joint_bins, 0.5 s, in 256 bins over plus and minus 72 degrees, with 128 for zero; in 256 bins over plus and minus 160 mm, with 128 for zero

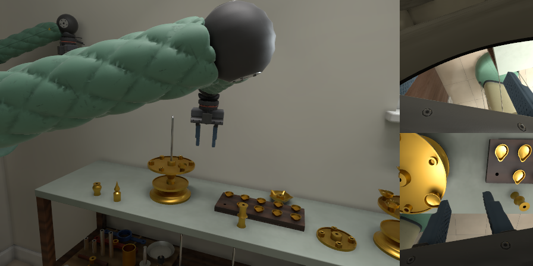R joints 116 39 -116 100 -72 78 12, 793 -175 232, 0 0 -100, 68 -73 0, 45. L joints 125 80 -95 115 -71 114 -142, 561 521 431, 0 0 -100, 0 -100 0, 110. Torso joints 609. Base. Camera 150 -852 500, 65 72 -24, 75 -66 6

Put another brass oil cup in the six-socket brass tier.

118 124 119 111 125 117 165 104 128 128 128 128 128 128 128 255 128 128 128 128
